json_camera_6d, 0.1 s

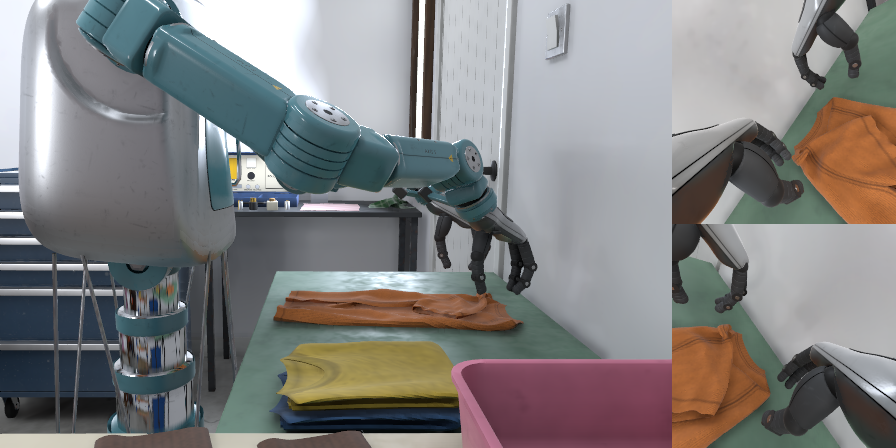R 268 101 936, -3 99 14, 95 -2 31, 45, tips 15 17 124, 21 76 126, 4 76 126. L 242 75 1113, 1 99 14, -95 -4 32, 33, tips 16 -24 124, 21 -72 125, 4 -73 125. Base. Camera 1097, 1 -99 -15
{"right": {"position": [0.268, 0.101, 0.936], "rotation": [-0.311, -0.143, 0.940, 0.950, -0.016, 0.312], "gripper": 0.045, "thumb": [0.015, 0.017, 0.124], "index": [0.021, 0.076, 0.126], "middle": [0.004, 0.076, 0.126]}, "left": {"position": [0.242, 0.075, 1.113], "rotation": [-0.319, 0.138, -0.938, -0.948, -0.036, 0.317], "gripper": 0.033, "thumb": [0.016, -0.024, 0.124], "index": [0.021, -0.072, 0.125], "middle": [0.004, -0.073, 0.125]}, "base": [0.000, 0.000, 0.000]}

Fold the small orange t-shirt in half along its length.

{"right": {"position": [0.283, 0.110, 0.943], "rotation": [-0.256, -0.146, 0.956, 0.966, 0.007, 0.260], "gripper": 0.044, "thumb": [0.015, 0.016, 0.124], "index": [0.021, 0.077, 0.126], "middle": [0.004, 0.076, 0.126]}, "left": {"position": [0.243, 0.088, 1.109], "rotation": [-0.294, 0.136, -0.946, -0.955, -0.013, 0.295], "gripper": 0.026, "thumb": [0.015, -0.028, 0.125], "index": [0.021, -0.067, 0.126], "middle": [0.004, -0.068, 0.126]}, "base": [0.000, 0.000, 0.000]}
